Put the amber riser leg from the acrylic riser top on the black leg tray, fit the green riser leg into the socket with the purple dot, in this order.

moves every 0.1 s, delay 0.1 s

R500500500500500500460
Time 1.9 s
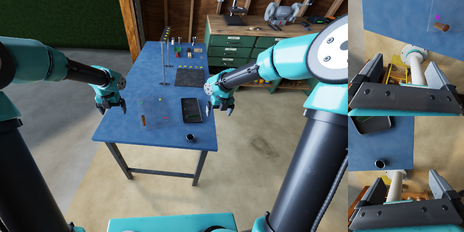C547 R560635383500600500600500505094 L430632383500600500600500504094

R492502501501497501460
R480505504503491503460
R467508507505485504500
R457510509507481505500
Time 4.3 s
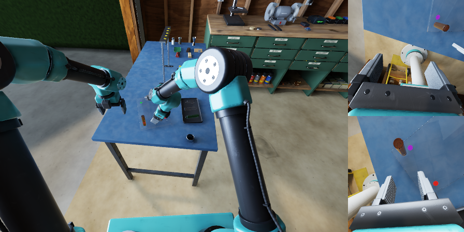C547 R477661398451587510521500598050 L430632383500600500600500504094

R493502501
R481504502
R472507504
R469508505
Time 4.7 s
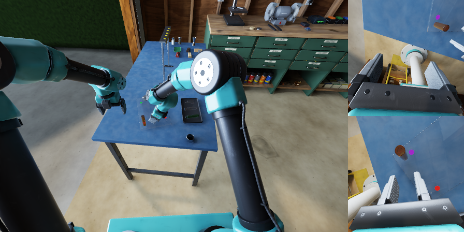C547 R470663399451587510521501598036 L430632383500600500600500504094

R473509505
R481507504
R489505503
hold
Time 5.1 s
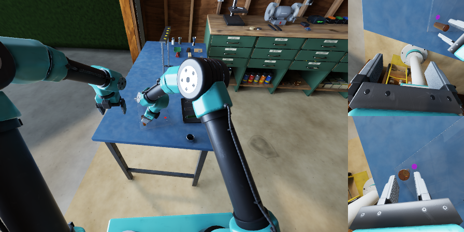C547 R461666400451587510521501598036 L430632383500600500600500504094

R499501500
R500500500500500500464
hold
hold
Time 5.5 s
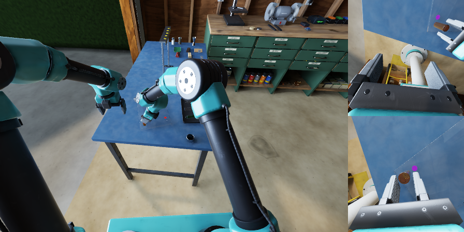C547 R461666401451587510521501598023 L430632383500600500600500504094

hold
hold
hold
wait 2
R500493500
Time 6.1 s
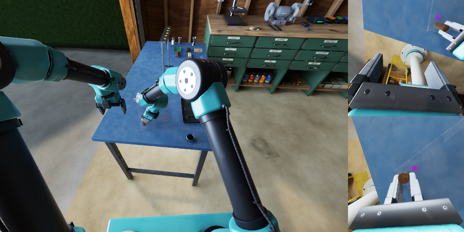C547 R461666401451587510521501598019 L430632383500600500600500504094

R501485500500501500500
R505477501497504500500
R510475503493507500500
R519483507486513500500
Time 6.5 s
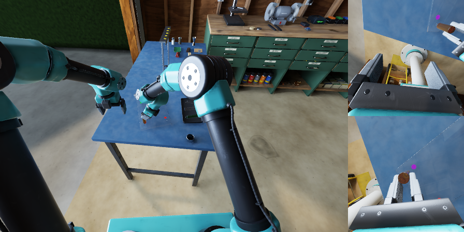C547 R463658401452587509527505596019 L430632383500600500600500504094

R527495509481518501500
R531502510479521501500
R530503510478521501500
R530503510478521501500
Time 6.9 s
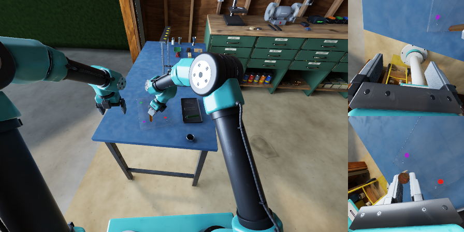C547 R475657405452587496554533578019 L430632383500600500600500504094

R531503510478522501500
R530503510478522501500
R530503511477521501500
R530503510478521501500
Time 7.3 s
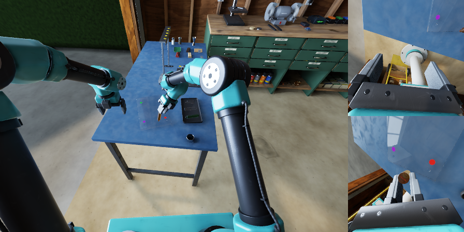C547 R489658410447583484573554541019 L430632383500600500600500504094

R530503510478521501500
R530502511478521501500
R530502511478522501500
R529502511478521501500
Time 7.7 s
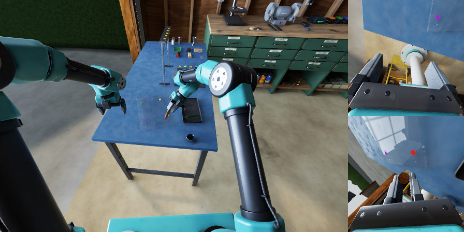C547 R502659414440576476579561496019 L430632383500600500600500504094

R529502511478521501500
R529502511479521501500
R530502512479521501500
R530503512478522501500
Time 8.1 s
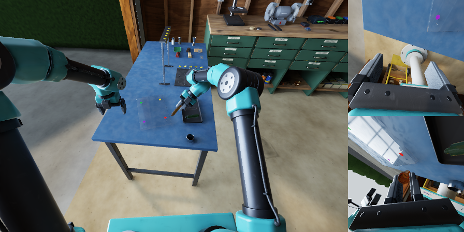C547 R514660419430567473570554452019 L430632383500600500600500504094

R529502512478522501500
R529502512478521501500
R530502512478521501500
R530503512478522501500
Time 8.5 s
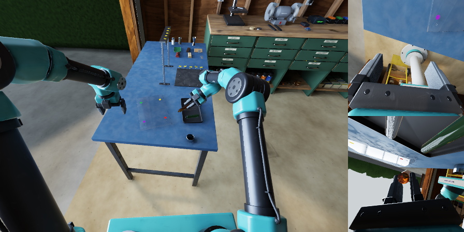C547 R527661425421557477547531418019 L430632383500600500600500504094

R529503512479521501500
R529508513479520501500
R525514511482518501500
R515521507489512500500
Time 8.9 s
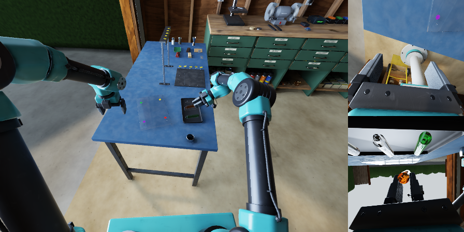C547 R539664430415550485519503402019 L430632383500600500600500504094

R505521502496505500500
R500514500
hold
hold
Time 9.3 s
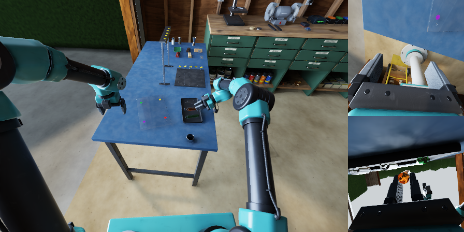C547 R541670431414550487515500401019 L430632383500600500600500504094

hold
R500500500
R499502500
R498504499
R498505499
R498505500
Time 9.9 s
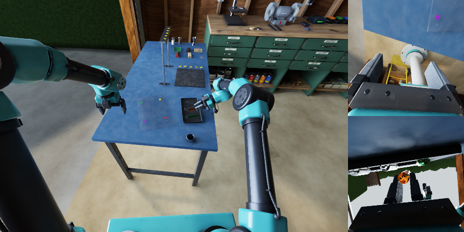C547 R540671430414550487515500401019 L430632383500600500600500504094

R498505500
R498505499
R498505499
R498505499
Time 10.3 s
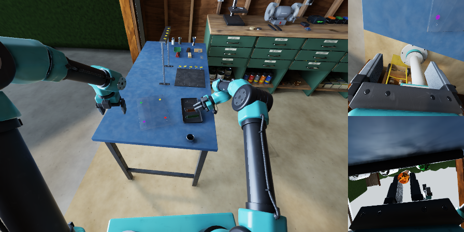C547 R539674430414550487515500401019 L430632383500600500600500504094

R498505500
R499505500
R500505500
R500505500
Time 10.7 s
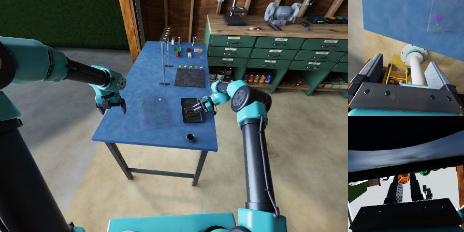C547 R539676430414550487515500401019 L430632383500600500600500504094

R500504500
R500504500
R500504500
R500500500
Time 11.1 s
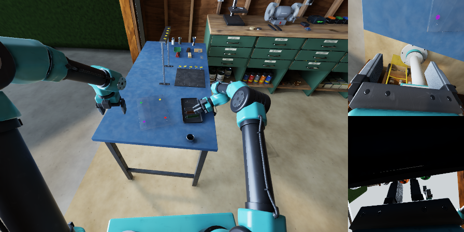C547 R539677430414550487515500401019 L430632383500600500600500504094

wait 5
R500500500500500500510
R500500500500500500507
hold
hold
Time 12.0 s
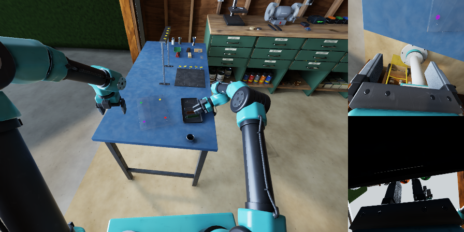C547 R539677430414550487515500401026 L430632383500600500600500504094

hold
hold
R500490500
R498481498500499500503
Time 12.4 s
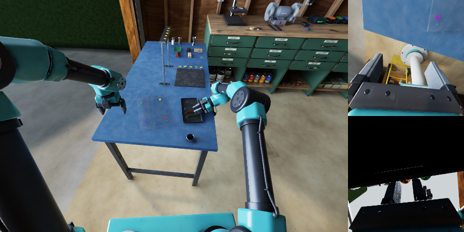C547 R539677430414550487515500401026 L430632383500600500600500504094

R492480488500498500500
R487487477500497500500
R486495475500497499500
R487502480500497499500
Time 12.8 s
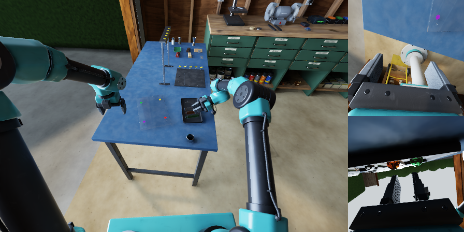C547 R535670423415550484518500402029 L430632383500600500600500504094

R492503488
hold
hold
hold
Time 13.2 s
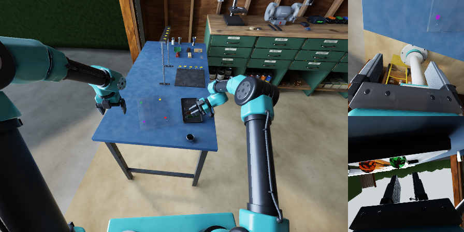C547 R532671419415551483520500402029 L430632383500600500600500504094

R501508501
R501516501499500501500
R501517500
R501514499
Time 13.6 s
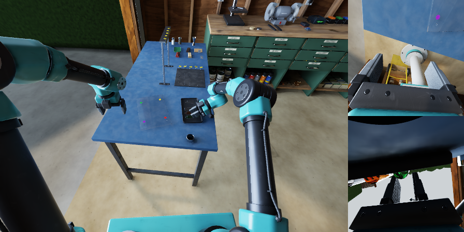C547 R533676419415550482520499402029 L430632383500600500600500504094

R500508500
hold
hold
R500500500500500500471
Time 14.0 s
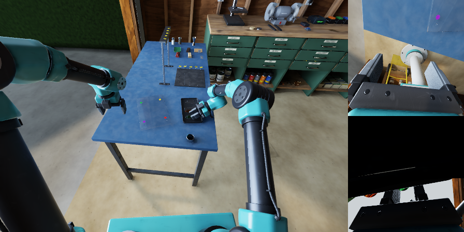C547 R533678419415550482520499402029 L430632383500600500600500504094

hold
hold
hold
hold
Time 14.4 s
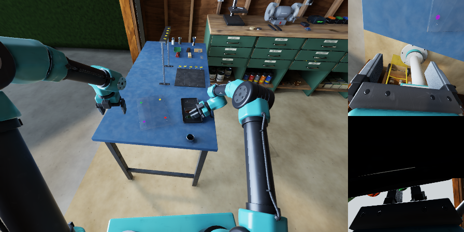C547 R533678419415550482520499402019 L430632383500600500600500504094

hold
R500486500
R499472500501500500500
R493463498506495500500
R486466495512489500500
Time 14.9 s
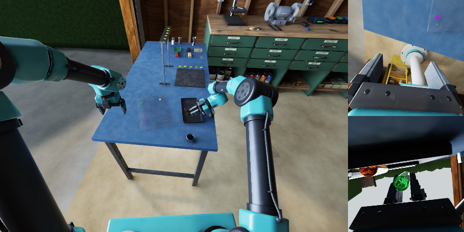C547 R531668419415550482523503403019 L430632383500600500600500504094

R478477493518483500500
R474492492521479500500
R471500491522478499500
R472500491523478499500
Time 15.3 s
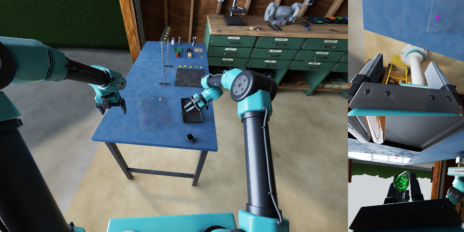C547 R521662415422557474549530418019 L430632383500600500600500504094

R472499492523478500500
R472500492523478500500
R471500492524478499500
R472499492523478499500
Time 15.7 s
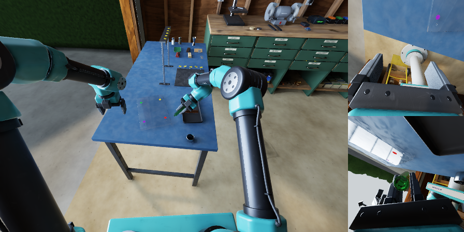C547 R508662412432567472571553454019 L430632383500600500600500504094

R472499492523477500500
R472500493523478500500
R471499493523478499500
R472499493523478499500
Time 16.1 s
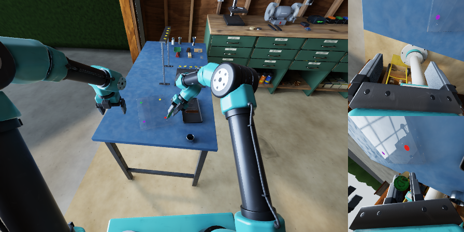C547 R496662408441577475579561501019 L430632383500600500600500504094

R472499493523478500500
R472500493523478500500
R472499494523478499500
R472499494523478499500
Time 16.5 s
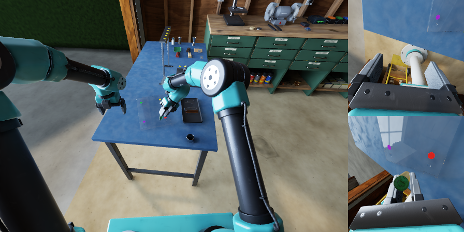C547 R484662406448584485571552548019 L430632383500600500600500504094

R471499494523478499500
R471499493523478499500
R471498494523478500500
R471499494523477500500
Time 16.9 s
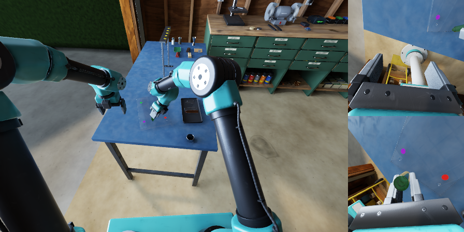C547 R471662403452588498548528583019 L430632383500600500600500504094

R472501494522478499500
R475504494520481499500
R483513496514487500500
R492519498507494500500
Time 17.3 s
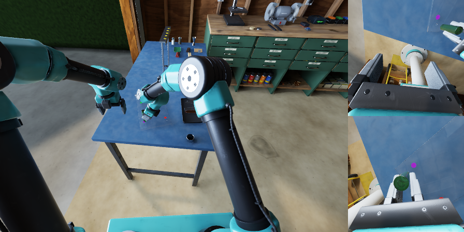C547 R461664401452587510523502597019 L430632383500600500600500504094

R498515499
hold
hold
hold
R500501500
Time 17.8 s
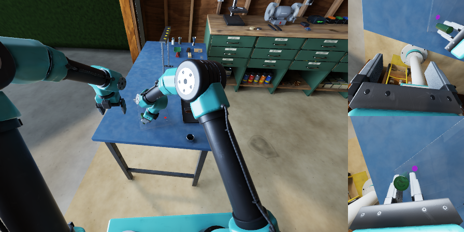C547 R460668400452587510521500598019 L430632383500600500600500504094

R499503501
R499505501
R500505501
R500505500
